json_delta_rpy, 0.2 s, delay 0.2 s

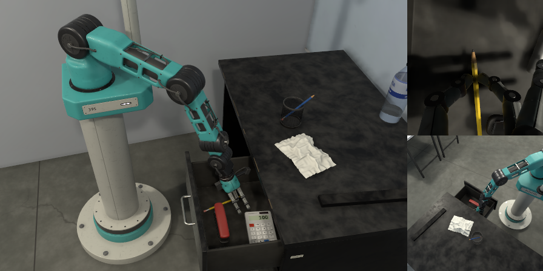R 367 446 496, 10 26 -96, 98 14 14, 5, tips 0 -10 122, 19 77 116, 0 9 124, -19 77 116. Camera 1241 68 1668, -72 21 -67, 27 96 0

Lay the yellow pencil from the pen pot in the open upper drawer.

{"arm": {"position": {"x": 1.4, "y": -9.8, "z": 24.4}, "grip": 0.15, "thumb": {"thumb_x": 0.0, "thumb_y": -6.0, "thumb_z": -0.5}, "index": {"index_x": 0.0, "index_y": 1.7, "index_z": -1.7}, "middle": {"middle_x": 0.0, "middle_y": 6.0, "middle_z": -0.6}, "ring": {"ring_x": 0.0, "ring_y": 1.7, "ring_z": -1.7}}}
